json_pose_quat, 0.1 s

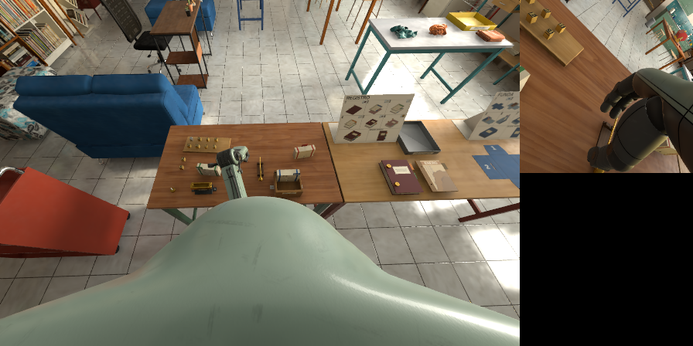R 591 101 138, -2 -17 -99, 100 -5 -1, 60, tips 19 16 148, 30 95 150, 8 96 150, -13 48 79. Base. Camera 96 0 931, 49 0 -87, 0 -100 0
{"arm": {"position": [0.591, 0.101, 0.138], "rotation": [0.054, 0.723, 0.686, -0.066], "gripper": 0.060, "thumb": [0.019, 0.016, 0.148], "index": [0.030, 0.095, 0.150], "middle": [0.008, 0.096, 0.150], "ring": [-0.013, 0.048, 0.079]}, "base": [0.000, 0.000, 0.000]}

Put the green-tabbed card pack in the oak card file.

{"arm": {"position": [0.596, 0.150, 0.137], "rotation": [0.097, 0.724, 0.674, -0.114], "thumb": [0.019, 0.016, 0.149], "index": [0.030, 0.096, 0.150], "middle": [0.009, 0.096, 0.150], "ring": [-0.014, 0.049, 0.079]}}
